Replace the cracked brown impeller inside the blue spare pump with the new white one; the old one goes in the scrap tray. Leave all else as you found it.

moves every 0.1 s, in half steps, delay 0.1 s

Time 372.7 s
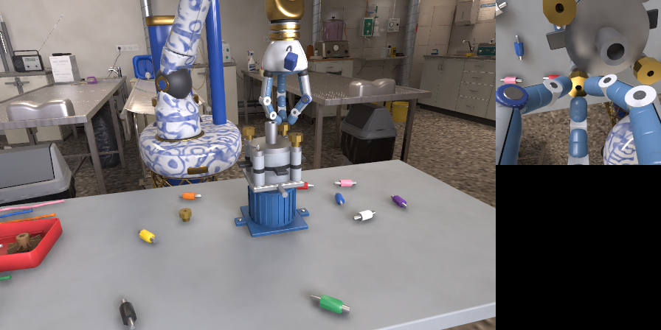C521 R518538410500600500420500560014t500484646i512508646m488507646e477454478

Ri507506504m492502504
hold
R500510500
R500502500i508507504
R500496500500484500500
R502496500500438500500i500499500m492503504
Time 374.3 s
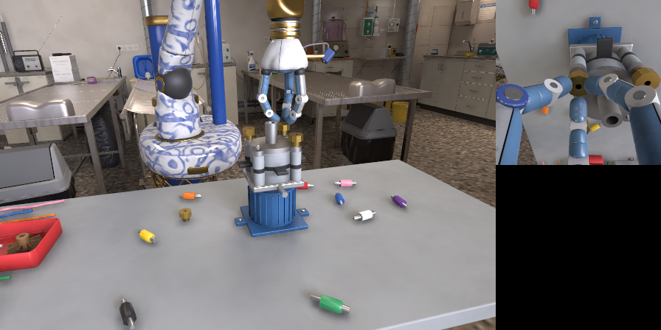C521 R518537410500600500488499401015t500484646i513508647m486508647e470453472

R500500500502384498500
R500500500500382498500
R500500500500380500500
R500500500500384500500
R500500500502382500500
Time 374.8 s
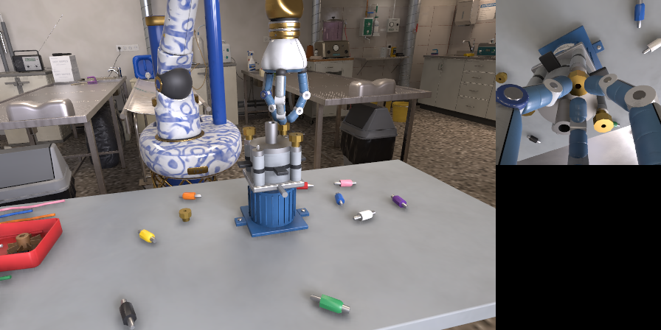C521 R518537410500600500578500437015t500484646i513508647m486508647e467452470

R500500500502382500500
R500500500500380500500
R500500500500382500500
R498498500500382500500
R500500500500380500500
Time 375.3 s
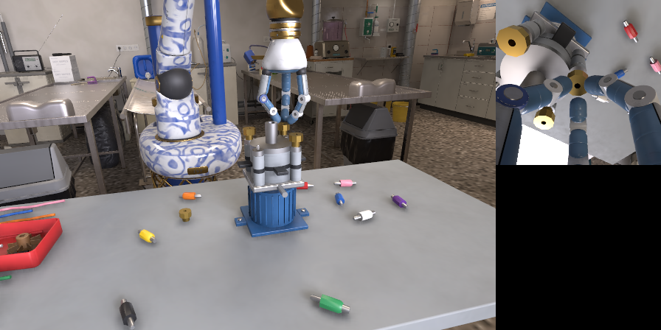C521 R518537410500600500585500553015t500484646i513508647m486508647e463453467

R500504500500402500500
R500510500500446500500
R498514500500502500500
R500510500500564500500
R500508498500604500500
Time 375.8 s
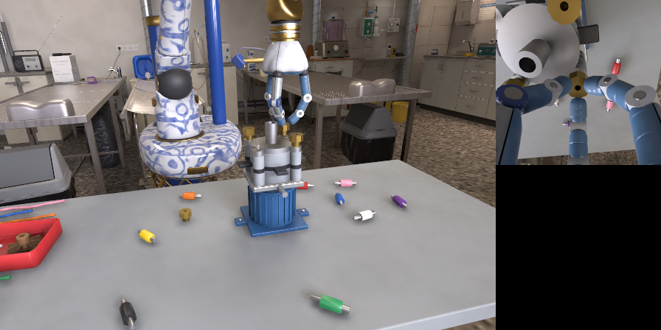C521 R518538410500600500553500585015t500484646i513507646m486508647e463453466

R500508498500620500500
R500508498500622500500i501502501e518500514
R500508498500620500500
R500508500500622502500
R498508500500622502500i501503502m501499500
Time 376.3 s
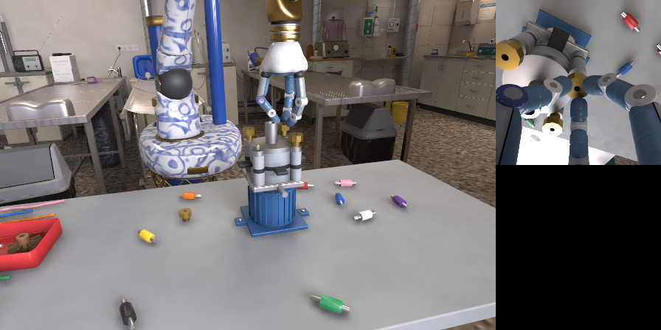C521 R518538410500600500600500492015t500484646i513506646m486509647e467453469

R498508500498622500500t500501501i501504502m501498500
R498508500498620500500
R498508500500620500500
R500508500502622500500m501497499
R500508500502620502500t500499500
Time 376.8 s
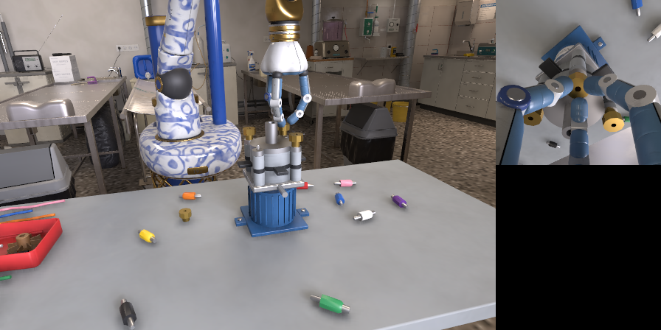C521 R518538410501600500536500407015t500485647i513507646m486509647e469453472

R500508500500622502500i502504502
R500508500500622502500m501496499
R500508502500622500500
R500508502500622500500t500499500
R500508502500622500500i502504503
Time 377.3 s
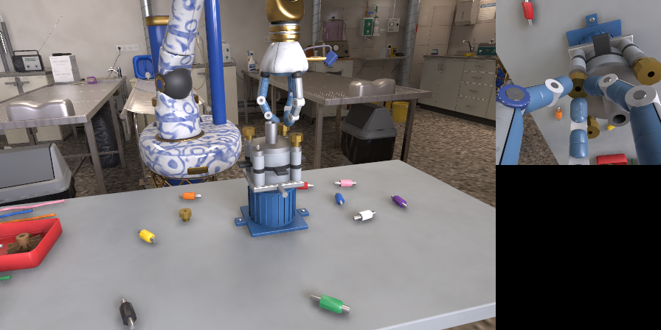C521 R518538410500600500431500428015t500485647i513507646m486508647e472453474

R500508500500620502500i502504503m501496499
R500508500500620500500
R500510502500620500500
R500510502502622500500i503504502e524506513
R502510500502602500500m502498499
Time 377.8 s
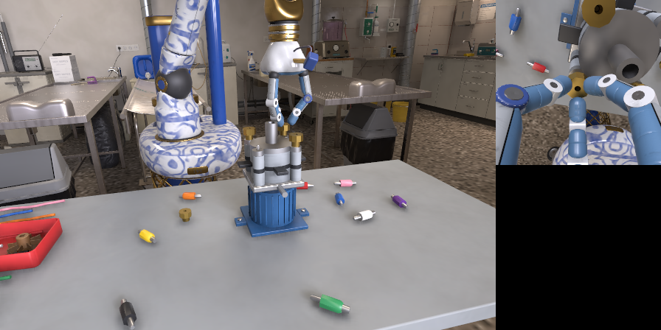C521 R517538410500600499402500520015t500484647i512507647m486507646e475453476

R502510500500556500500t500501500
R502510500500518500500i504505503
hold
Rm502499500
R500506500
